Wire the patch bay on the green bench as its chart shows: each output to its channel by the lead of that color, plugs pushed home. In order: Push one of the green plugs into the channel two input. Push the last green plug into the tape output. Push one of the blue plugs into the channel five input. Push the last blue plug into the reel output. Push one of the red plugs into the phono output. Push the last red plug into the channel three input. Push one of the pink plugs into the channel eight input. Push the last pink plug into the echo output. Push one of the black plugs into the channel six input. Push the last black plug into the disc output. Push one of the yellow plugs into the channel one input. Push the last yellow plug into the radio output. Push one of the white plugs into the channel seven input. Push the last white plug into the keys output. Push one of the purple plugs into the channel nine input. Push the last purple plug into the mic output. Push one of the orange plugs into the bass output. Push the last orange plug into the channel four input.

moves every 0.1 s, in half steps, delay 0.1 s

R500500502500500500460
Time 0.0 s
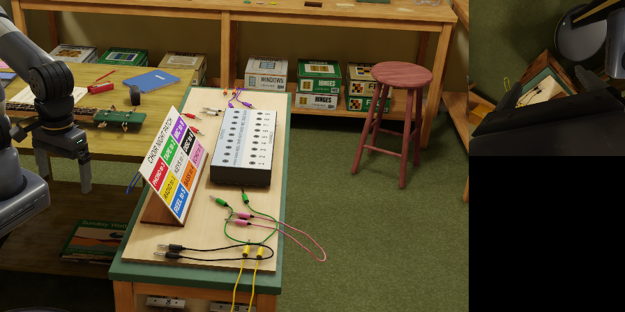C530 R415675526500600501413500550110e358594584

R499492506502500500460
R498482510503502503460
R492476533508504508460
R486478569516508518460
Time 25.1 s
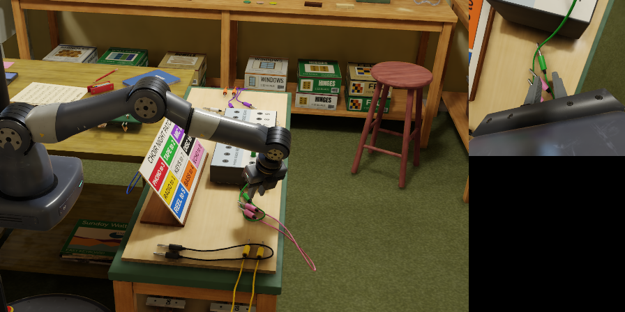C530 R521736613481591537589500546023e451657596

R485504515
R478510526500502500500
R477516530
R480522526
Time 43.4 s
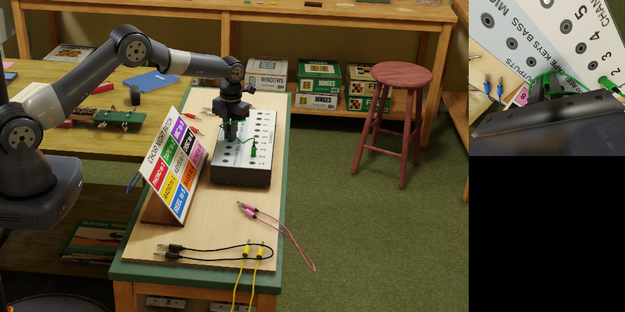C530 R502728680500600500585500447014e434639641

R498496498
R498494498
R498492500
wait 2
R498494500500500498510
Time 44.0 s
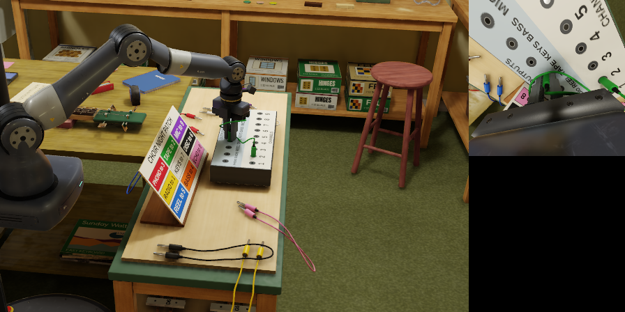C530 R502728680500600500585500447014e433638641

R498496498
R497500497
hold
hold
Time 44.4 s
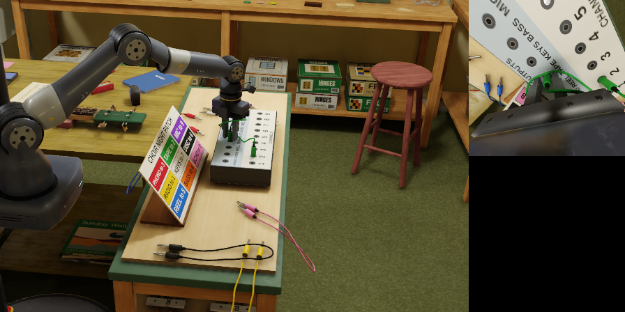C530 R502728680500600500585500447023e433638641

hold
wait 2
R498486498
R498466498
R498436498
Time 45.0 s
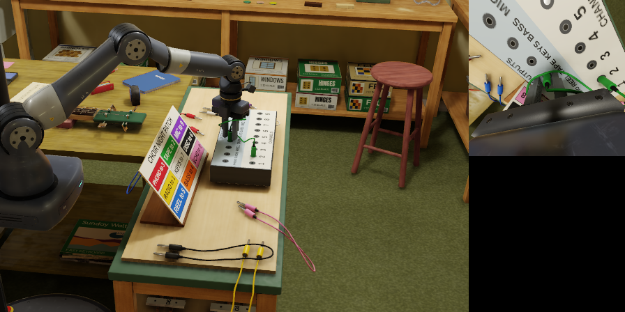C530 R502725680500600500585500447023e433637641

R498412500
R498388500
R496380499498498502500
R494402499489482502500
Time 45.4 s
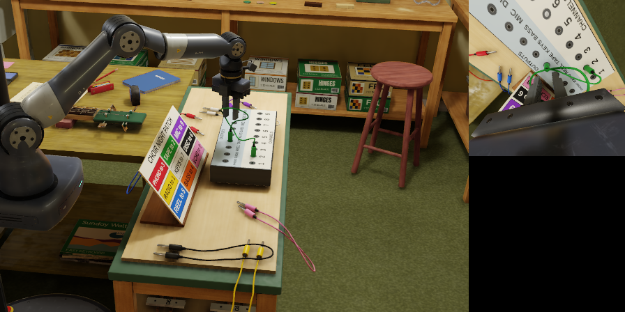C530 R502703680500600499585500447024e429630639

R492434500481464504500
R489462502474452505500
R487484503474448507500
R485494503474446507500
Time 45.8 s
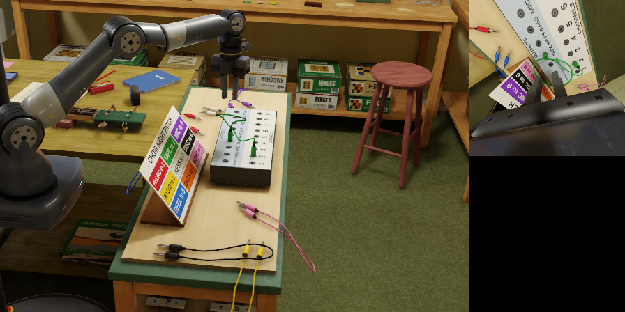C530 R500693681500599483597496478024e429635644

R485500503474446509500
R483500503474446509500
R483502504473446511500
R481502504475446511500
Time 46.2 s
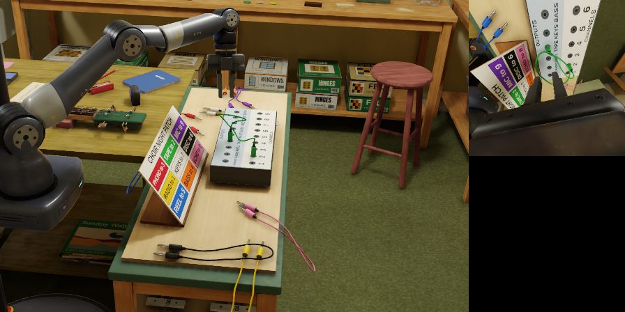C530 R497693682504593465598503519024e427639651

R478506506475446513500
R476504505475446513500
R476506507475446513500
R474506507474446515500
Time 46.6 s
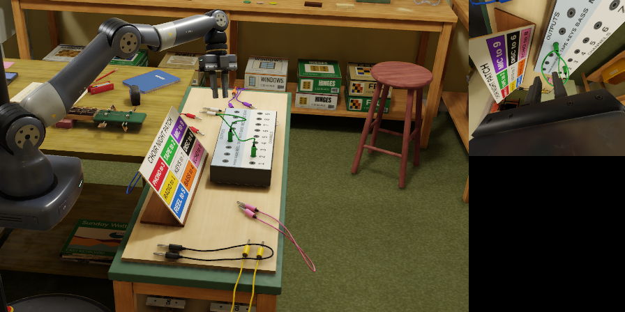C530 R493695684513586451582519554024e423637655

R472506508474448515500
R472506508474448515500
R469506510474448517500
R469506510474448517500
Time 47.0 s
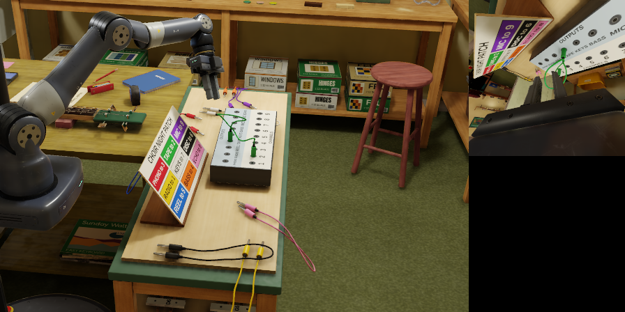C530 R487696686524578442552540576024e416634658

R469508512472448517500
R467508511472450517500
R467510511474450517500
R467510509473450519500
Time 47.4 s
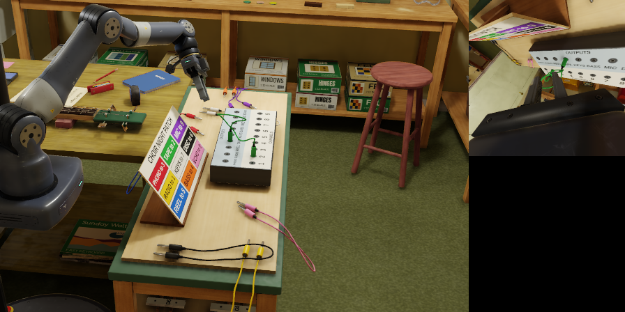C530 R480699689538570439515560578024e409629661

R467510511472450518500
R467512511470450518500
R467512511470450516500
R467514511472450518500
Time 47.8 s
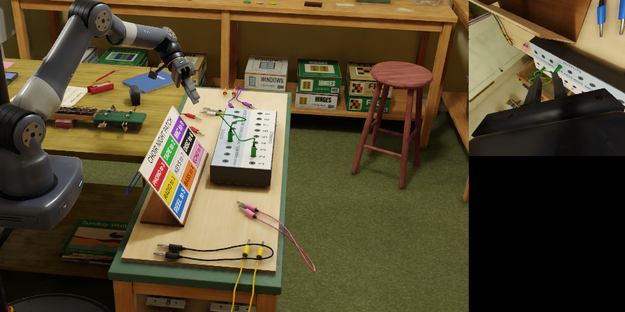C530 R473702691553562442478576561024e402626662

R469512510472452518500
R471514510470450516500
R471516510470450516500
R472516508470452516500
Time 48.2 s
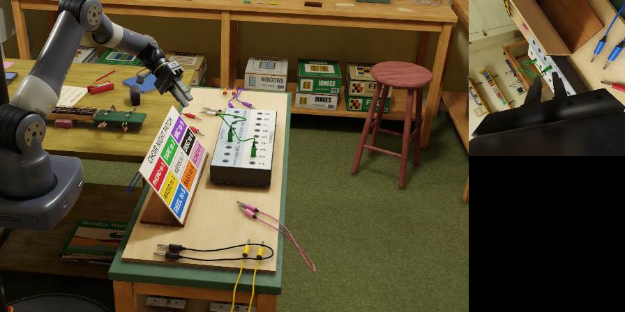C530 R467705694565557451450582529024e396622662

R474516507470452516500
R478516508470452516500
R478518508468452516500
R478520508468450514500
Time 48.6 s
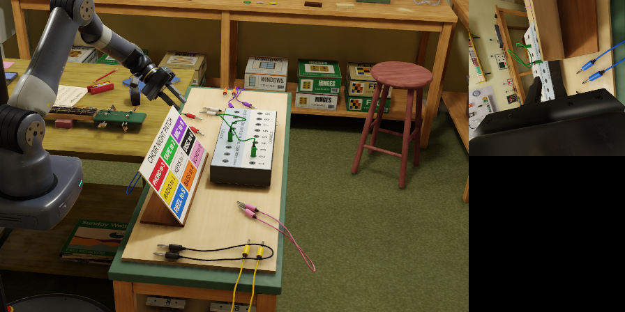C530 R462709696574556463437577488024e392619661

R480520506468450514500
R483520504468452514500
R485520505468452514500
R485522505469450512500
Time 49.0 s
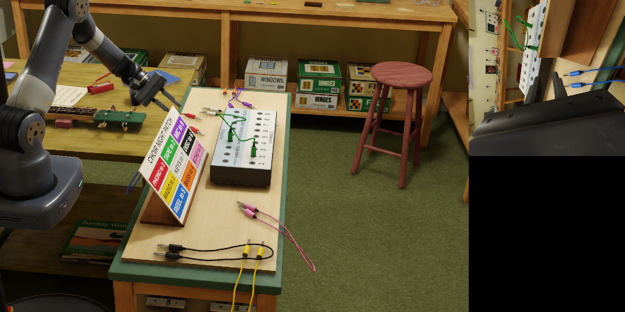C530 R458714698580556479442562448024e389616659

R485522503471450512500
R487524503471450512500
R489524502469450512500
R489524502469450510500
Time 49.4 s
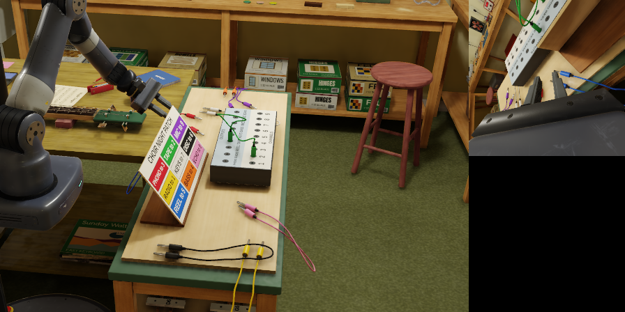C530 R455718699580560494460545420024e389614657

R489526502471448510500
R489528502471448510500
R492528500471448510500
R492528500474448509500
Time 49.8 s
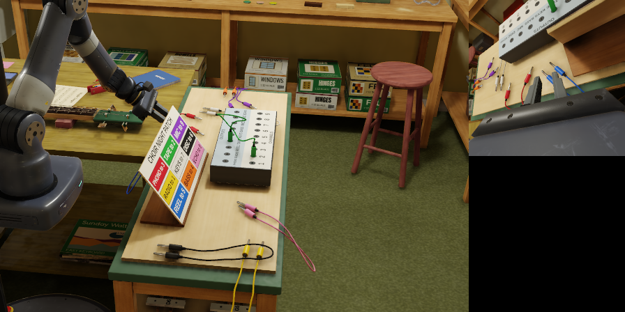C530 R453724699574566510493522403024e390613655

R492530500476448509500
R494532499478454510500
R496532499480460506500
R496528499487470505500
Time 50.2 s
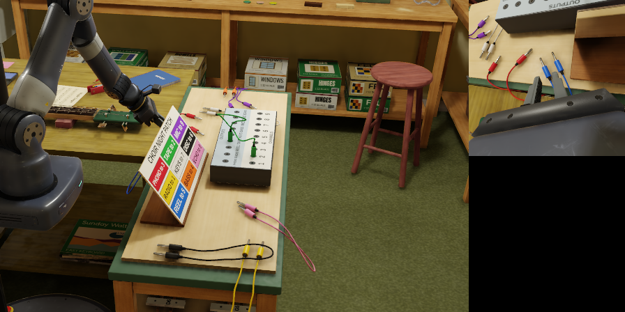C530 R452732700563574523531503405024e395613652

R496524499491478504500
R498516500496488501500
R500508498
R500502498500500500500
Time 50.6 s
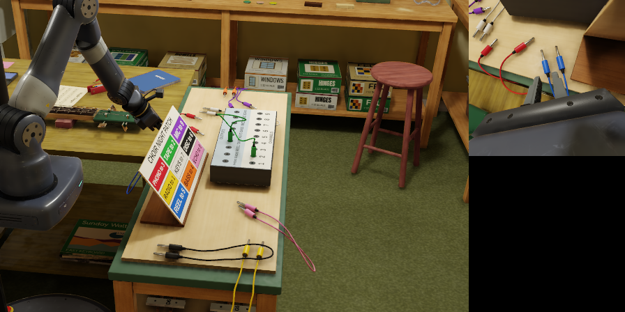C530 R452736700559576526541500409024e397615653

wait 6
R500500498
hold
hold
hold
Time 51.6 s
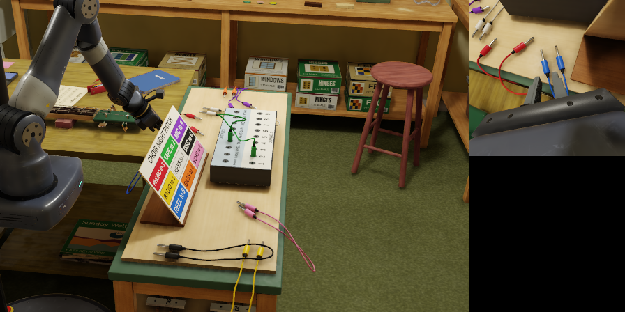C530 R452736700559576526541500409024e398615653

R506498501
R515498505
R527500510500498500500
R532500513
R530502513
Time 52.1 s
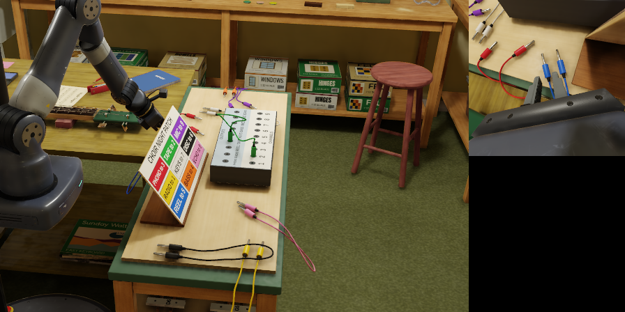C530 R455736701559576527541500409024e399616653

R523506509
R511506504
hold
hold
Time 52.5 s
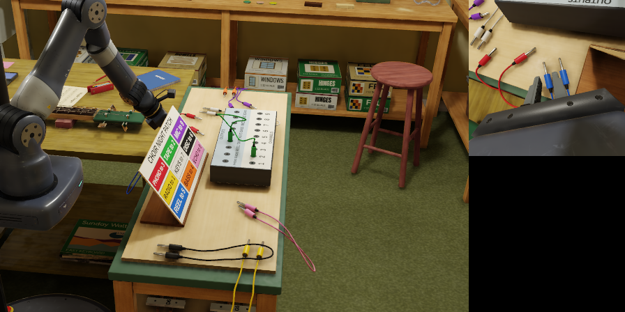C530 R461738704559577527542500409024e402619654

hold
R500502498
R500504498500498502500
R498508498
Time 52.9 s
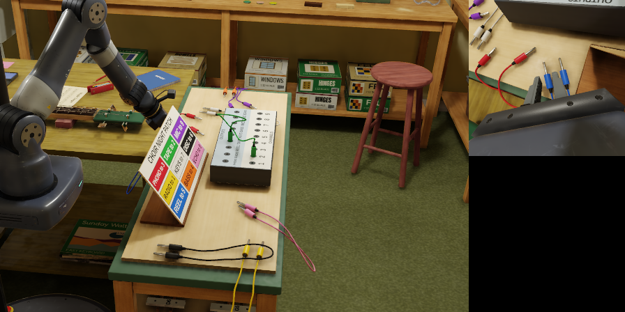C530 R461738704558577527542500409024e403619655

R498508498
R498508498
R500508498
R498510498
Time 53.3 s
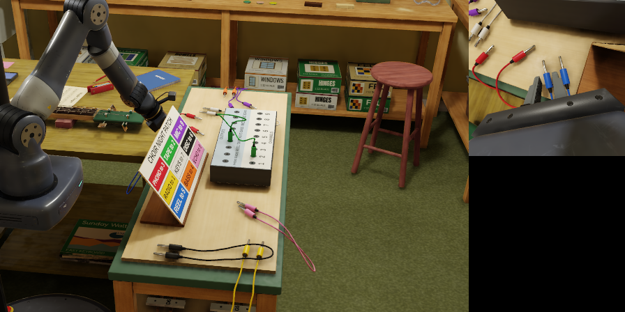C530 R461740704558577527543500409024e403620655

R498510498
R498508498
hold
hold
